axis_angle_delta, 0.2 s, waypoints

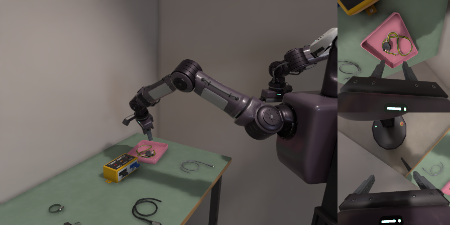R 305 41 282, 0 0 -100, 0 100 0, 110. L 556 560 120, 32 -24 -92, 91 34 23, 50. Camera -655 690 643, 93 -18 -31, -19 -98 2

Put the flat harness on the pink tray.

done
